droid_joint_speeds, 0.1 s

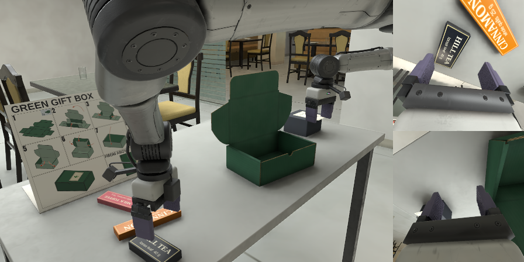R joints 63 34 -82 100 66 -86 61, 494 -137 137, 1 0 -100, -8 100 0, 70. L joints 77 88 -120 107 74 -49 -118, 302 533 75, 0 -1 -100, 60 -80 0, 94. Torso joints 414. Base. Camera -226 707 458, 84 -43 -33, -46 -89 -3

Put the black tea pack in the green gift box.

[0.00, 0.00, 0.00, 0.01, 0.00, 0.00, 0.00, 0.26, -0.21, -0.10, -0.12, -0.27, 0.06, 0.36, -0.85, 0.00, 0.000, 0.000, 0.000, 0.00]
